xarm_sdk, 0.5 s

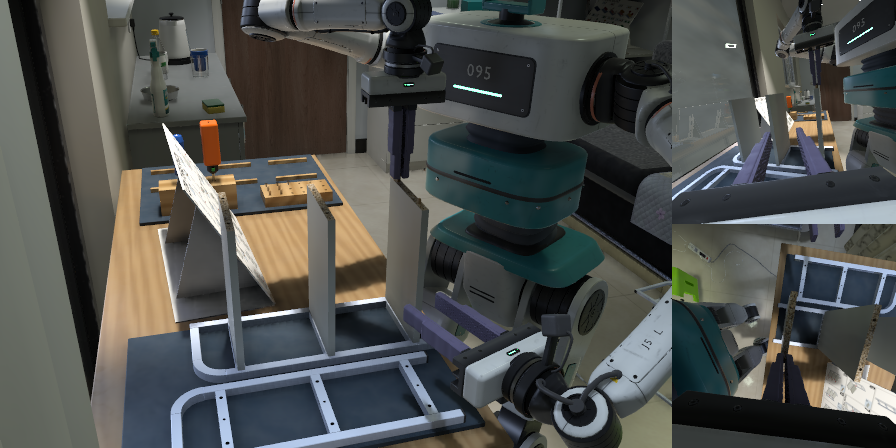R 280 -49 297, 0 0 -100, 88 -47 0, 4. L 456 169 198, -17 -99 0, -99 17 1, 45. Base. Camera 1042 621 675, -61 -67 -43, -74 68 0
right.set_servo_cartesian([280.5, -49.2, 296.6, -179.8, 0.0, 62.2])
right.set_gripper_position(29)
left.set_servo_cartesian([455.7, 168.7, 198.0, 98.4, -89.2, -18.1])
left.set_gripper_position(298)
base.move(0.0, 0.0, 0.0)

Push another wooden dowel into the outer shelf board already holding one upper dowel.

right.set_servo_cartesian([280.4, -49.2, 296.6, -179.9, -0.1, 62.1])
right.set_gripper_position(122)
left.set_servo_cartesian([455.6, 168.9, 197.7, 97.2, -89.2, -16.9])
base.move(0.0, -0.1, 0.0)
